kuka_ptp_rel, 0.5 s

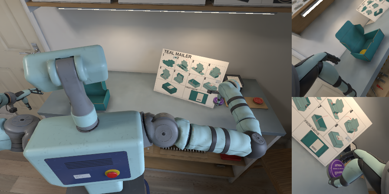R joints -37 76 40 104 83 -69 52, 325 -629 125, 0 0 -100, 84 -54 0, 52, tips 13 7 104, 18 71 105, 3 72 105. L joints 80 121 -100 124 157 -14 -60, 397 398 171, 28 -15 -95, -84 44 -32, 81, tips 12 11 103, 18 -89 104, 3 -90 105. Torso joints 276. Base. Camera -291 -152 820, 70 -6 -71, -10 -99 -1

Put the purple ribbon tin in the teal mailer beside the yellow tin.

R: PTP_REL {A1 7.83, A2 7.41, A3 -11.96, A4 10.60, A5 -2.78, A6 2.83, A7 6.63}
R: GRIP(36.6)
R: SET_thumb({thumb_x -0.9, thumb_y -0.2, thumb_z 0.0})
L: PTP_REL {A1 -0.08, A2 0.05, A3 0.12, A4 0.05, A5 -0.08, A6 0.00, A7 0.10}
